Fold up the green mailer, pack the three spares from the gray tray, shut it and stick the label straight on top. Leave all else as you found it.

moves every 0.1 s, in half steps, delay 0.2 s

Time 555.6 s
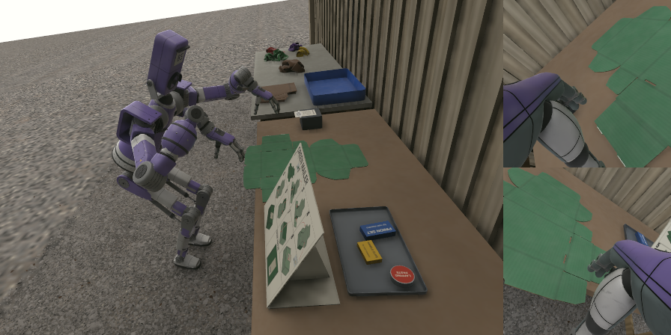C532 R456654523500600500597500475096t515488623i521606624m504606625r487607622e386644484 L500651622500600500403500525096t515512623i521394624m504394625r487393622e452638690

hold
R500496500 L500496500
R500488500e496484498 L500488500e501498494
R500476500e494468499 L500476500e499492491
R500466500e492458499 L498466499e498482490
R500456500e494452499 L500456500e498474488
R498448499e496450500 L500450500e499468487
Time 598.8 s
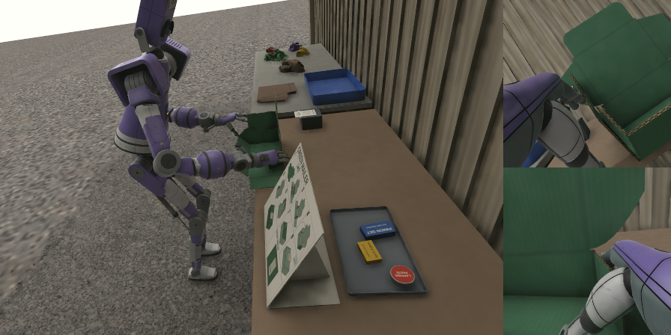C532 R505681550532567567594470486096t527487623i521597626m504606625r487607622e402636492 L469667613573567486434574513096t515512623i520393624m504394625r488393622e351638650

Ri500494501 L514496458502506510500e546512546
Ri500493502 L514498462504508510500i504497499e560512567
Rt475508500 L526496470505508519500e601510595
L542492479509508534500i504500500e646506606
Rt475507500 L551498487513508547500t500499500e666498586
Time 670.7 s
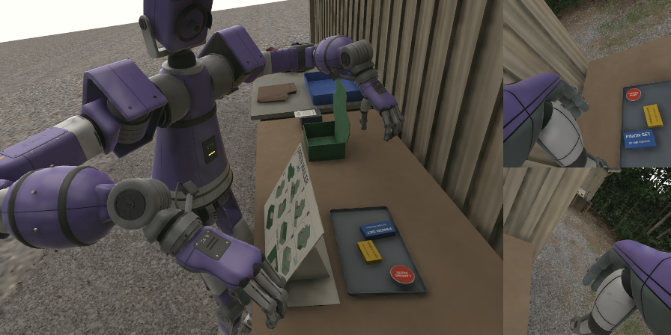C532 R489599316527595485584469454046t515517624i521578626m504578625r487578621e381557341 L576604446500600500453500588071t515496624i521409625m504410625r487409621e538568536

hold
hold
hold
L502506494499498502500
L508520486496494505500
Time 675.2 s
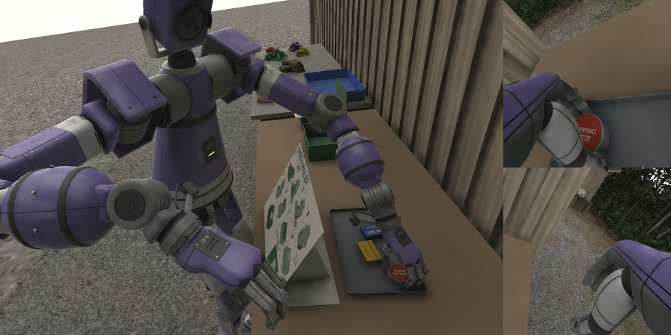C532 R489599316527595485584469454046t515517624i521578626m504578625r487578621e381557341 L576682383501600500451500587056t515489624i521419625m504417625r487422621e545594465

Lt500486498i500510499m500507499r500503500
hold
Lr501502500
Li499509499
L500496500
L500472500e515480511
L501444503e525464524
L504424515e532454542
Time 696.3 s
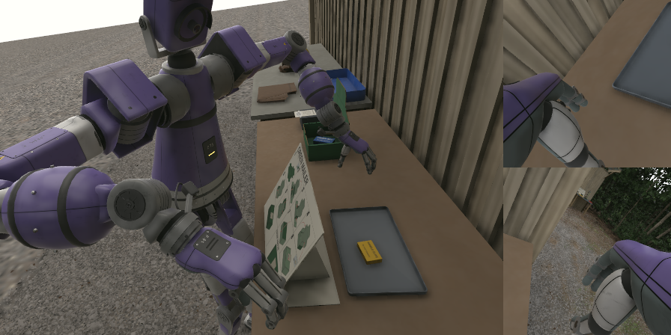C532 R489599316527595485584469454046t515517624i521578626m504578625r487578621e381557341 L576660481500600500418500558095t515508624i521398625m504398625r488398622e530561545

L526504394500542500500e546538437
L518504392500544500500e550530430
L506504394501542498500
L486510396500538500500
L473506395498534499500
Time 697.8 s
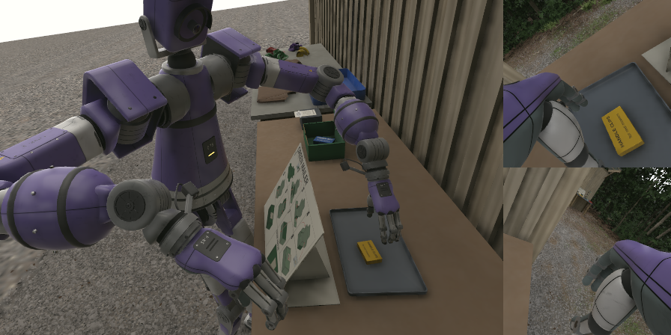C532 R489599316527595485584469454046t515517624i521578626m504578625r487578621e381557341 L571664412500600500491500600095t515508624i521398625m504398625r488398622e552582500

hold
L481522488
L463542475
L458554471500502500500
L467550475
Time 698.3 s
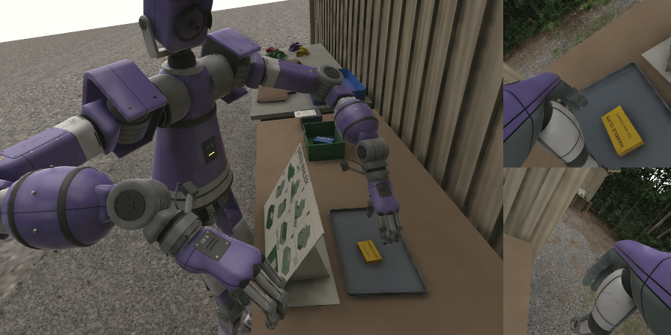C532 R489599316527595485584469454046t515517624i521578626m504578625r487578621e381557341 L571664412501600500491500600095t515508624i521398625m504398625r488398622e551583499

L480550485
L493548495
L499540502
L500528500
L500516500
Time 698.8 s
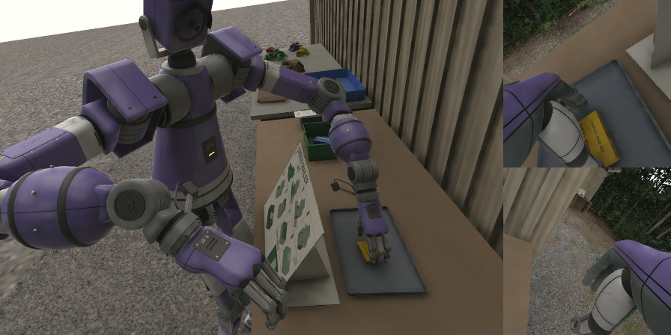C532 R489599316527595485584469454046t515517624i521578626m504578625r487578621e381557341 L562679406500600500492500600095t515508624i521398625m504398625r488398622e549591492

hold
hold
Lt500496500i500503500m500503500r500502500
Lt500491500i500508500m500508500r500507500
Lt500488500i500511500m500512500r500511500
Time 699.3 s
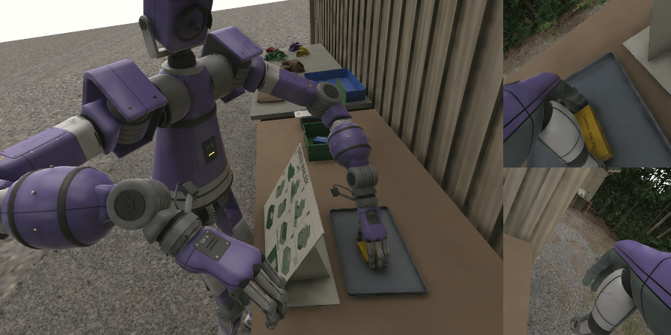C532 R489599316527595485584469454046t515517624i521578626m504578625r487578621e381557341 L562683406500600500492500600095t515508624i521399625m504398625r488398622e548593491

Lt500489500i500510500m500512500r500511500
Lt500495500i500502500m500502500
Lt500490500i500504500m500501500r500504500
Lt500484500i500507500m500502500r500501500
Lt500485500m500503500
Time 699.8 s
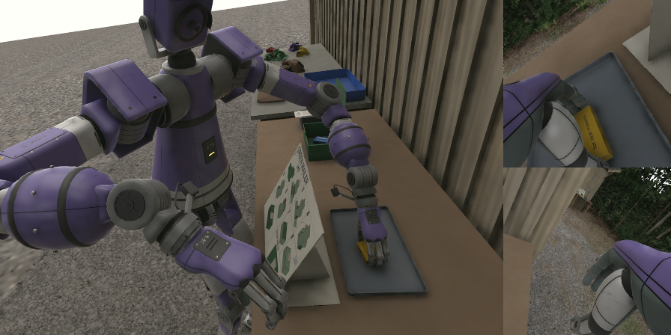C532 R489599316527595485584469454046t515517624i521578626m504578625r487578621e381557341 L562683406500600500492500600073t516497624i521409626m504409625r488410622e548593491

Lt500484500i500509500m500506500
hold
Li500510500r500502500
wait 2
L500472500
L501444503e515466522
L504422515
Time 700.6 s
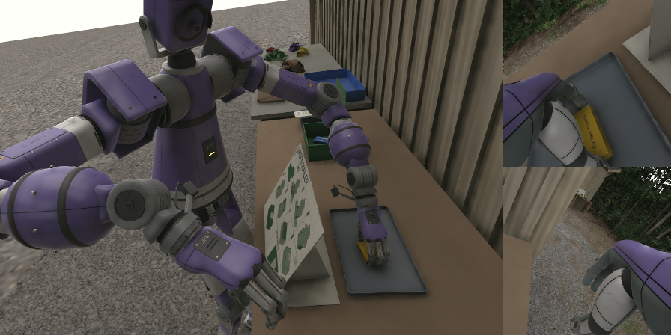C532 R489599316527595485584469454046t515517624i521578626m504578625r487578621e381557341 L562682407500600500492500600069t515495625i521411625m504410625r488410622e548593491

L511424535500498500500
L526442561500484500500
L539468582499470502500
L548482597501458503500
L549486599499456502500
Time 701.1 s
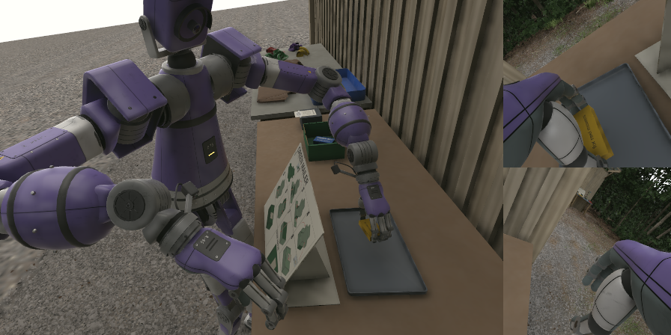C532 R489599316527595485584469454046t515517624i521578626m504578625r487578621e381557341 L566666416501600500485501599069t515495625i521411625m504410625r488410622e551584502

L551486600500454500500
L550488597500456500500
L547488598500454500500
L536490598500452500500
L511494601502450501500
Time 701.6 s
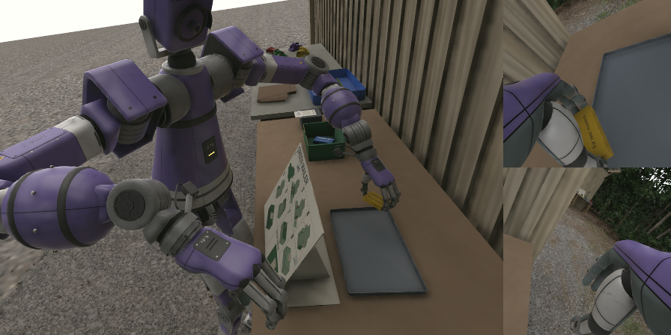C532 R489599316527595485584469454046t515517624i521578626m504578625r487578621e381557341 L579662441500600499448501585069t515495625i521411625m504410625r488410622e544579522

L488496599500450500500
L475496598500450500500
L475496600500448500500
L475496598500448500500
L475496598499448502500
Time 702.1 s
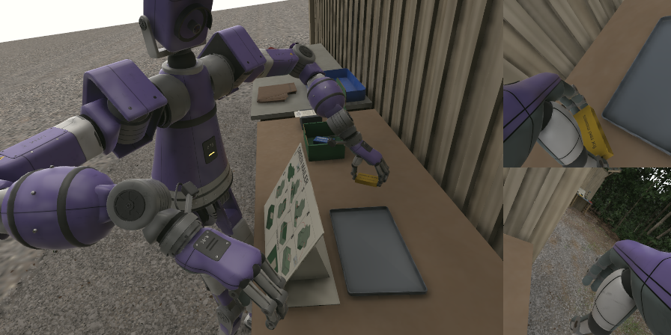C532 R489599316527595485584469454046t515517624i521578626m504578625r487578621e381557341 L579660468501600500416501554069t515495625i521411625m504410625r488410622e535571538

L471496599499448502500
L469498598500448500500
L463496593500448500500
L455496585499448502500
Re500500500 L449496583499446502500e478470515
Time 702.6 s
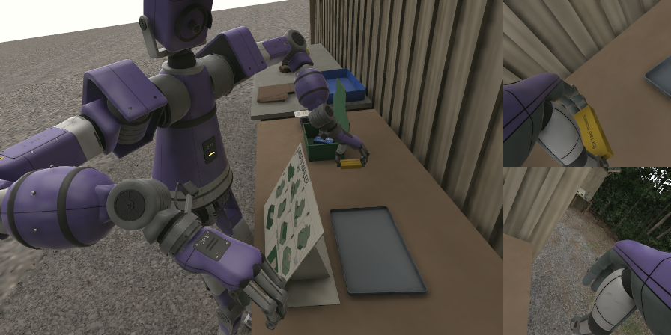C532 R489599316527595485584469454046t515517624i521578626m504578625r487578621e381557341 L572659493501600499401501510069t515495625i521411625m504410625r488410622e529559546

L450496581502448501500
L451494579502450501500
L451496584501448503500
L468498586499448502500
L484500589500448500500
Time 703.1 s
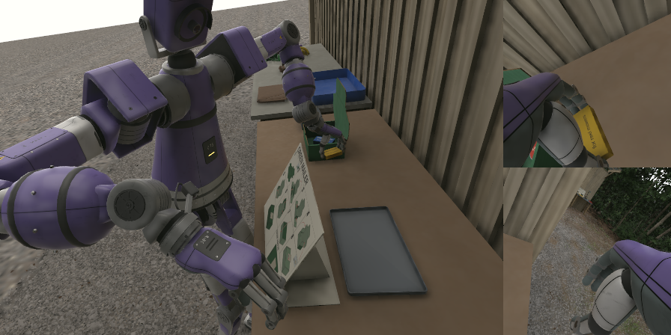C532 R489599316527595485584469454046t515517624i521578626m504578625r487578621e381557341 L559658514500600500407500464069t515495625i521411625m504410625r488410622e524551549

L496502592500448500500t499485499
L498502591502448501500
L500502591502450501500
L500502591500448500500
L502502592500448500500
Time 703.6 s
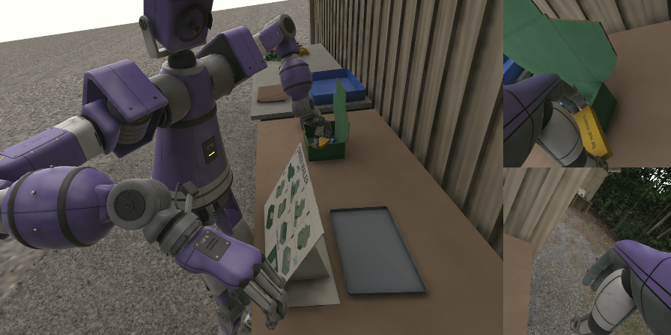C532 R489599316527595485584469454046t515517624i521578626m504578625r487578621e381557341 L556658538500600500433500426069t515495624i521411625m504410625r488410622e521545551

L502502592500448500500
L501502590502450501500
L500502582502454501500
L500500552500470500500
L500500520t501486500i499508501
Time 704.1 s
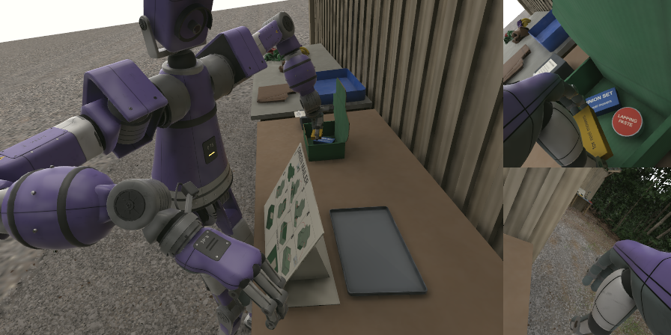C532 R489599316527595485584469454046t515517624i521578626m504578625r487578621e381557341 L556658562501600500474500404069t514495624i521411625m504410625r488410622e519543551

hold
hold
L501532498t501485500i500509500
L501564498
L501582498
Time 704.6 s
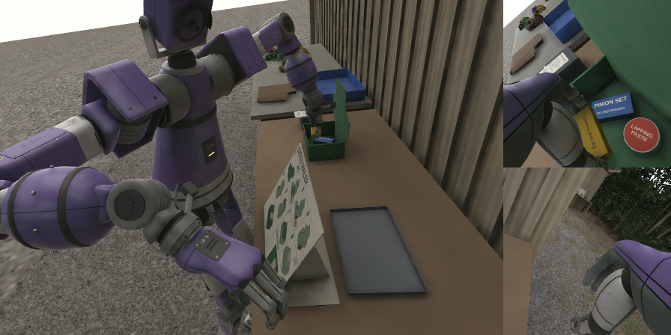C532 R489599316527595485584469454046t515517624i521578626m504578625r487578621e381557341 L556659567501600499482500402070t515495624i521410626m504410625r487410622e520544551

L500578500
L500566500502500501500
L500554500
L500540500
L498530499t501488500i499507500m500503500
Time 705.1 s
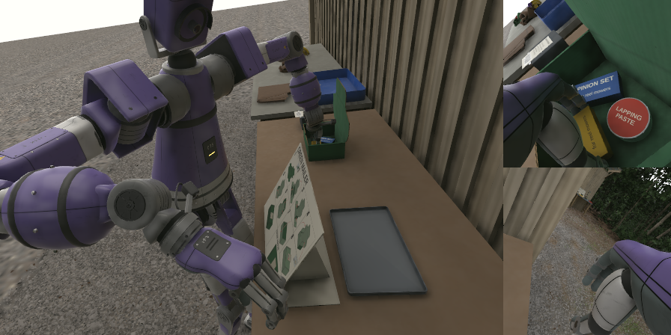C532 R489599316527595485584469454046t515517624i521578626m504578625r487578621e381557341 L556678566500600500482500402069t515495624i521411626m504410625r487410622e526559548

L500516500t500496500i500502500m500501500r500501500
L500506500t500501500i500499500m500499500r500499500
Lt500501500i500499500m500498500r500498500
Lt500501500i500498500m500497500r500497500
Lt500502500i500498500m500497500r500497500
Lt500506500i500495500m500493500r500495500
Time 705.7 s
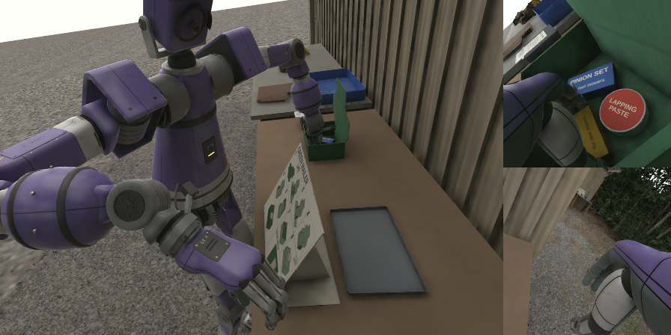C532 R489599316527595485584469454046t515517624i521578626m504578625r487578621e381557341 L556683566500600500482501402073t515497624i521409625m504410625r487409622e528565546

Lt500506500m500493501
Lm500493501
Lt500501500m500493501
L500498500t500499500
L500474500m500494500
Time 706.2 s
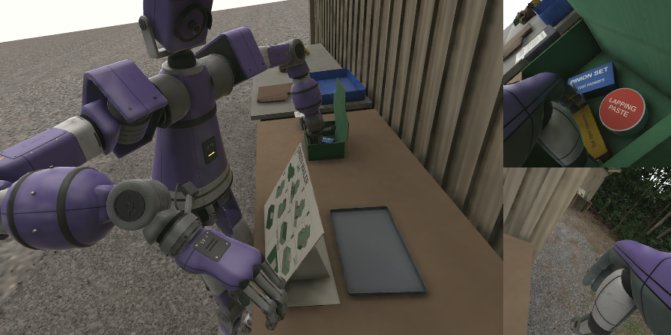C532 R489599316527595485584469454046t515517624i521578626m504578625r487578621e381557341 L556683566500600501482501402084t515503624i521404625m504406625r487404622e528565546

L502442501m500498500
L500408500m500503500
L500394496498502499500t500497500i500502500m500502500r500502500
L499416478498516499500t500495500i500505500m500507500r500504500e461428520
L498446454499532502500t500495500m500504500r500504500e470456513
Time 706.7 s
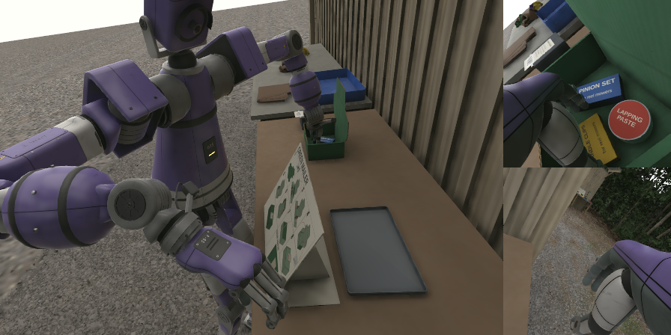C532 R489599316527595485584469454046t515517624i521578626m504578625r487578621e381557341 L556675566500600500482500402086t515502624i521404625m504400626r487404622e525555549

L498476434499544502500t500496500i500504500m500504500r500504500e484478506
L498488423500550500500i500503500m500505500r500503500e496488500
L499494421500552500500i500502500
L497496420500552500500t500495500i500502500m500500499
L497496420498554499500t500499500i501500500m500501500
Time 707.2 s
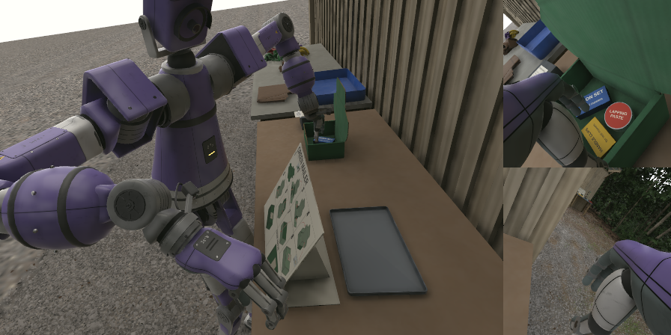C532 R489599316527595485584469454046t515517624i521578626m504578625r487578621e381557341 L556659554500600500455500411073t515496624i521410625m504407626r487409622e519544551

L497496420498552499500t500501500i501500500m500501500
L497494420500552500500i500499500
L499492421500552500500
L505484417498552499500
L510476411498554499500
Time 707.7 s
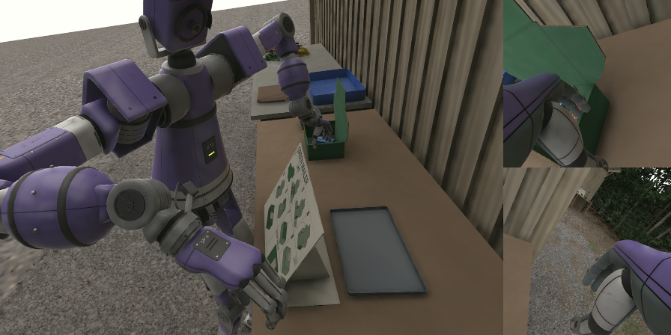C532 R489599316527595485584469454046t515517624i521578626m504578625r487578621e381557341 L555658535500600500422500438069t515495624i522411625m504410625r487410622e520544551

L512470411500552500500
L514468410500550500500
L516466407500552500500
L515468409500552500500
L512468410499554502500
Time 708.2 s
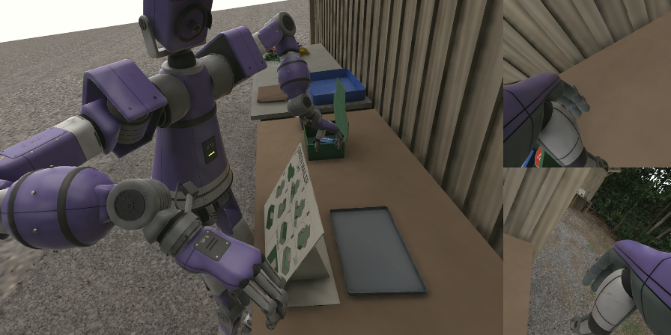C532 R489599316527595485584469454046t515517624i521578626m504578625r487578621e381557341 L558651510501600500401501485070t515496624i521410625m504410625r487410622e521543551

L515468409497554501500
L515468409498554499500
L514468406498552499500
L514468410500552500500
L515466409500554500500
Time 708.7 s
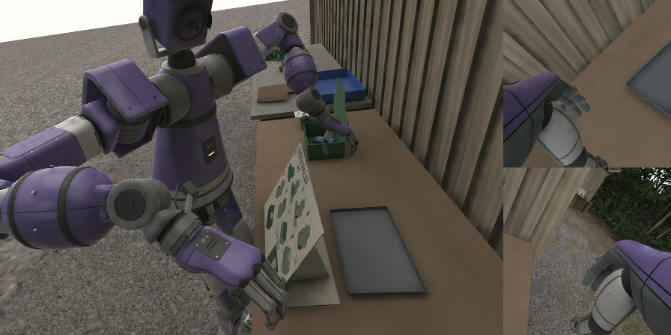C532 R489599316527595485584469454046t515517624i521578626m504578625r487578621e381557341 L561643486500600500406500533070t515496624i521410625m504410625r487410622e523544549

L516466407500554500500
L514470412498550499500
L508480445498532499500
hold
hold
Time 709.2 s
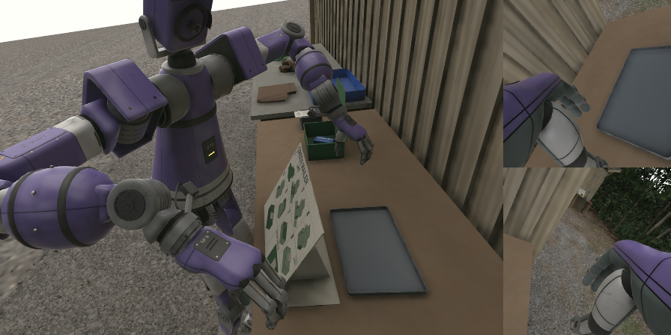C532 R489599316527595485584469454046t515517624i521578626m504578625r487578621e381557341 L565634463500600500430500572070t515496624i521410625m504410625r487410622e529553546

hold
hold
hold
L502502501
hold
hold
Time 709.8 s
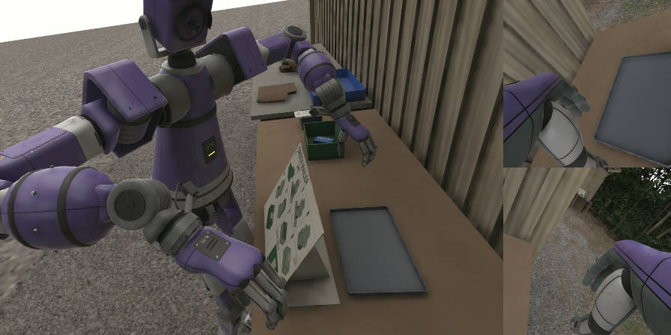C532 R489599316527595485584469454046t515517624i521578626m504578625r487578621e381557341 L565633460500600499434501575070t515496624i521410625m504410625r487410622e530555545

L500502500
hold
hold
B499502501
B497504503
B494507506
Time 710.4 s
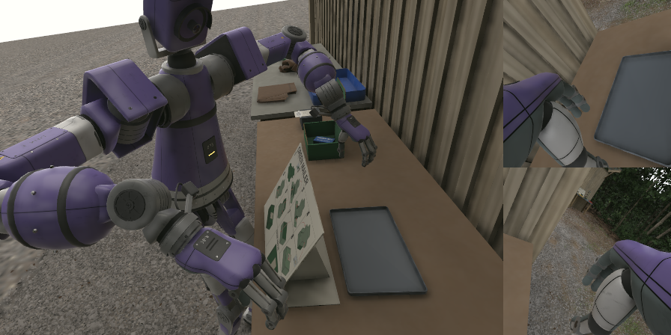C532 R489599316527595485584469454046t515517624i521578626m504578625r487578621e381557341 L565634460500600499434501575070t515496624i521410625m504410625r487410622e530555545

B491510508
B489514510
B487516512
B485519514
B482522516
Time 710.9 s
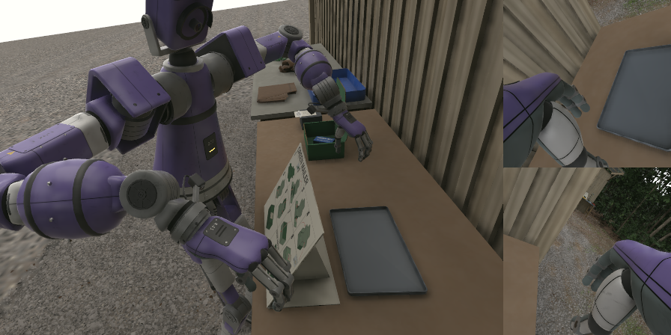C532 R492599323527595486585469457046t515517624i521578626m504578625r487578621e383557345 L565634470500600499432501574070t515496624i521410625m504410625r487410622e527555552

B480525518
B478527520
B476528522
B475530523
B473532525
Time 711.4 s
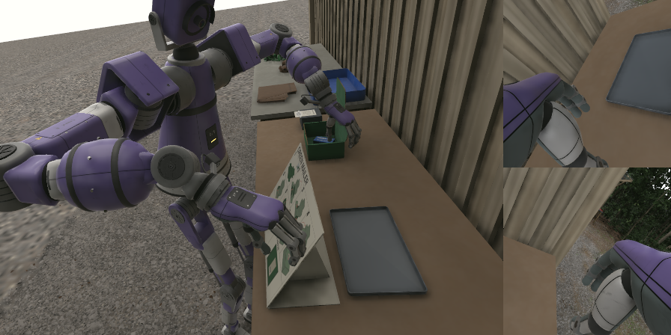C532 R500599343528595488587469462046t515517624i521578626m504578625r487578621e389557356 L562634493500600499428501569070t515496624i521410625m504410625r487410622e520555572

B472534526
B469536528
B469537528
B468539529
B468539529
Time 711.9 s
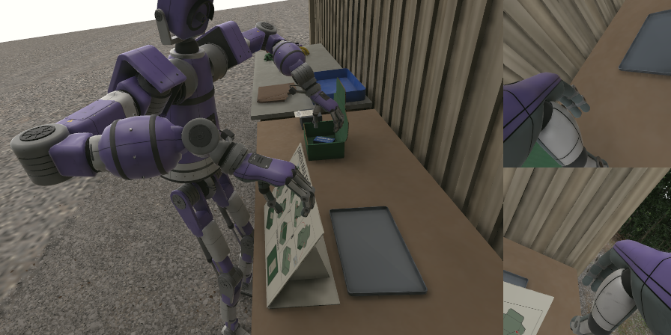C532 R508599371529595490591469471046t515517624i521578626m504578625r487578621e396557373 L556634527500600499422501562070t515496624i521410625m504410625r487410622e507555600

B467539530
B466540531
B466541531
B466541531
B466540531
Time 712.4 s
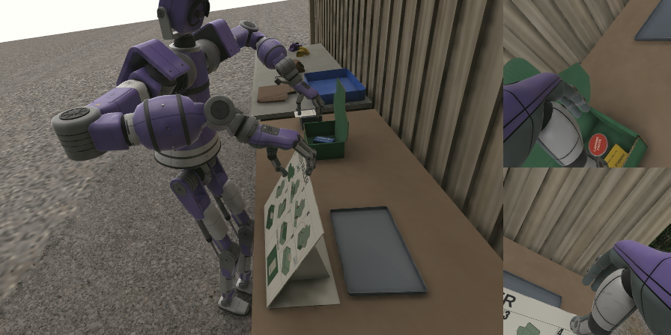C532 R514599405530595494593469481046t515517624i521578626m504578625r487578621e402557395 L545634565500600499415501553070t515496624i521410625m504410625r487410622e488555632

B467539530
B467539529
B468538529
B469537528
B470536528
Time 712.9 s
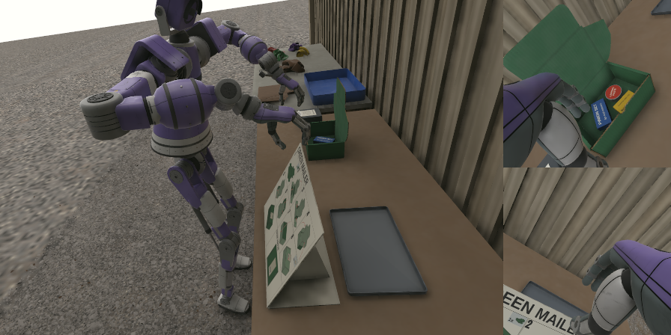C532 R516599439530595497595469491046t515517624i521578626m504578625r487578621e406557418 L529634602500600499410501543070t515496624i521410625m504410625r487410622e465555663

B472534526
B474532524
L501500498502500501500 B474531523
B476528522
B478526520
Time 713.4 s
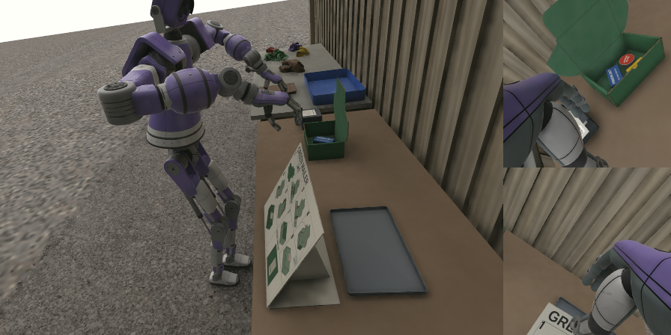C532 R515599469531595500595469500046t515517624i521578626m504578625r487578621e407557437 L512634632500600499406501535070t515496624i521410625m504410625r487410622e442555687

B481524518
B483521516
B485518514
B487516512
B490513510
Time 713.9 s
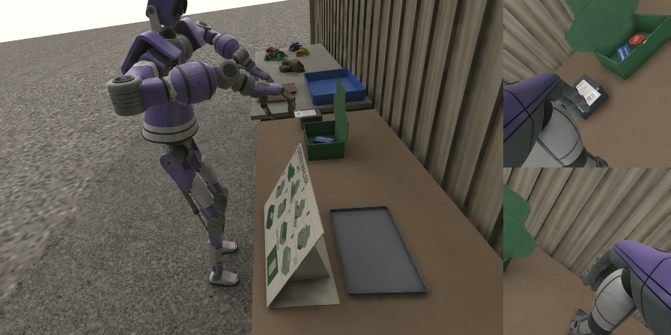C532 R512598490531595502595469506046t515517624i521578626m504578625r487578621e407557452 L499634652500600500404500528070t515496624i521410625m504410625r487410622e425555704

B493509507
B495506505
B497504502
hold
hold
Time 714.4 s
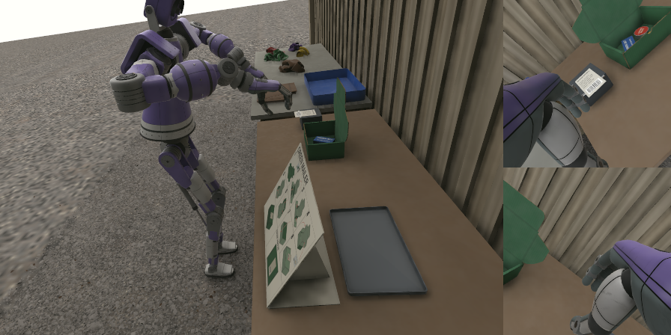C532 R511599499531595503595469509046t515517624i521578626m504578625r487578621e407557458 L493634661500600500403500526070t515496624i521410625m504410625r487410622e416555711

hold
hold
hold
hold
R500502500 L500502500
R502520501501500503500e504506500 L498518499501500503500e509504499
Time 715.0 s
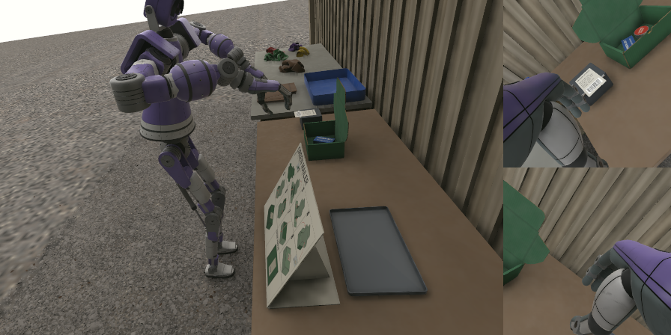C532 R510599499531595503595469509046t515517624i521578626m504578625r487578621e407557459 L493634661500600500403500526070t515496624i521410625m504410625r487410622e416555711

R503542499500500504500e508514497 L496538500500500504500e517508501
R500558500e510514498 L496556500e525512498
R500556500e507508499 L502554501e525514498
R499540502e504500500 L502542501e524510495
R500534500e503498503 L502536501e519508495
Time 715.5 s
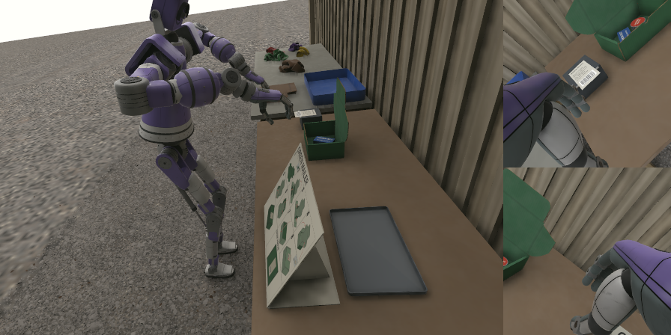C532 R511608499528596503596472509046t515517624i521578626m504578625r487578621e408560458 L492643661498600500403498526070t515496624i521410625m504410625r487410622e419558711

R500516500500500496500e498492506 L503520499500500496500e514498493
R498504499e495490507 L503506499
R498492499e494488504
R500494500501500498500
hold
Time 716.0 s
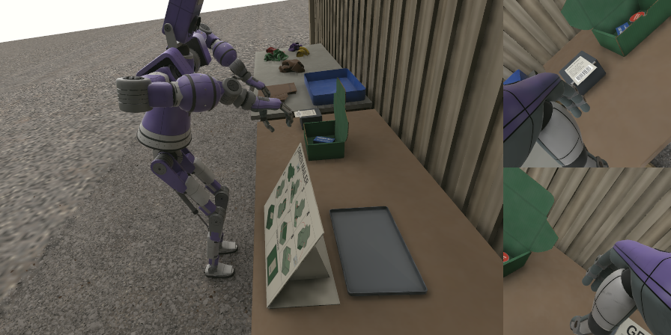C532 R510614499530595502595470509046t515517624i521578626m504578625r487578621e409559459 L493649661500600500403500526070t515496624i521410625m504410625r487410622e423559709

L500504500500500500500
R501506503t500497500i500502500m500502500r500502500 L502502494t500498500i500502500m500502500r500502500
R514524532499496502500t500493500i500507500m500507500r500507500 L526506465499502497500t500495500i500505500m500505500r500505500
R533548566498492504500 L552510433498506495500
R545562582499492506500i500504500 L569512414498508495500t500496500i500501500m500501500
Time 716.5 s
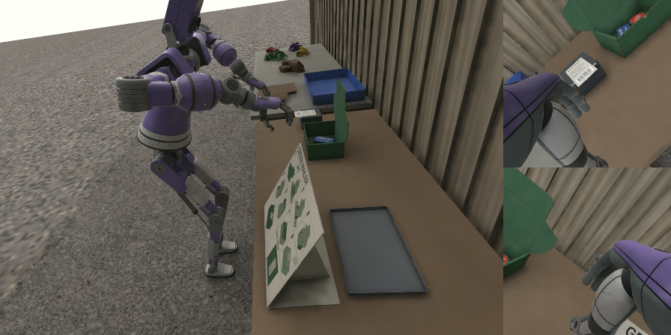C532 R511614499531595503595469509048t515515624i521579626m504579625r487579621e409558460 L493649660500600500403500526068t515495624i521412625m504412625r487411622e423559709

R547564588499492506500 L574510408497508492500t500499500i500501500m500501500e547678472
R545560589498490506500 L572510409497508492500t500497500i500502500m500502500
R540560589498490506500e581606554 L569510410497508492500t500501500i500501500m500501500
R541562592499490506500 L571512406497508492500t500501500
R544562591500490504500 L572510407497508492500t500501500
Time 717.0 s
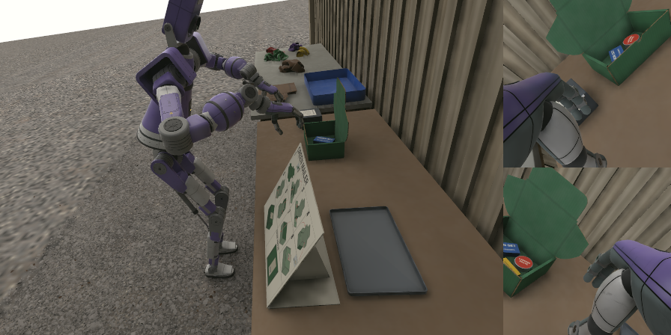C532 R522629521525597504595475517059t515510624i521584626m504584625r487585621e428596464 L511651638506600497405506532059t515490624i521416625m504416625r487415622e434596705

R543560588500490504500 L571510411499508493500
R543562588498490504500 L570510408497508492500
R543562588498490504500 L570510408497506492500
R544562586499492506500 L571512411497506492500
R542566575500492504500 L567522420497506492500
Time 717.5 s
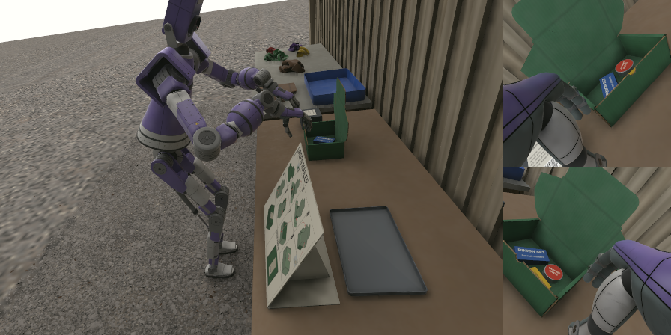C532 R533645544520598505594479526059t515510624i521584626m504584625r487585621e446616481 L530654614511599495409512539060t515491624i521416625m504416625r487415622e452618685

R541574563499492502500 L561538433497506492500
R529582534 L541562461
R513586514500500500500e497522527 L520578484e498518475
R491570501 L493572501e482518497
R475544498 L473546506
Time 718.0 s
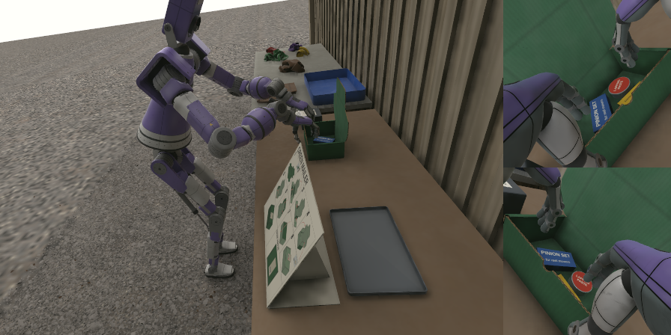C532 R542664560516599505593483532059t515510624i521584626m504584625r487585621e456625498 L544664597515599493411517542060t515491624i521416625m504416625r487415622e464626666

R463522500 L464524504
R462506501 L462508503
R452500501 L453502504
R440500503 L439502505
R429500502 L427500504
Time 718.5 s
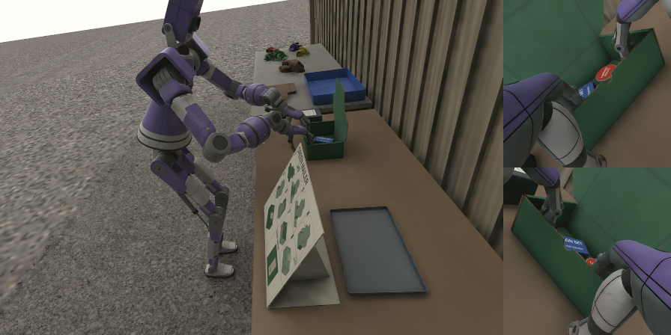C532 R535672560517598505593483531060t515510624i521585626m504584625r487585621e450629498 L537672597516598492411518542061t515491624i521415625m504416625r487415622e458629667

R425500503500498500500i500498500 L422500504i500502500
R425500503 L424500505
R426500505 L427502504
R429500504i500498500 L429502504502498501500
R431502503e461498479 L431500503e461500520
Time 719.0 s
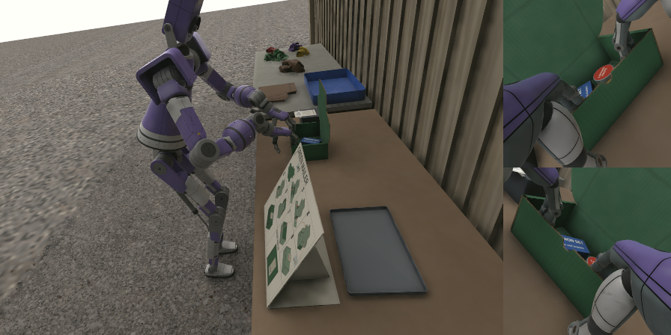C532 R517672561517598505593482532060t515510624i521585625m504584625r487585621e439631492 L519672599516598492411518542060t515491624i521415625m504416625r487415622e447632674

R443502502 L443500502i500502500
R460498502499498502500i500498500 L461498501
R487478501 L487478501
R511452500i501497500 L511452500
R522432494498490499500i501499500 L522432505501510498500i501500500
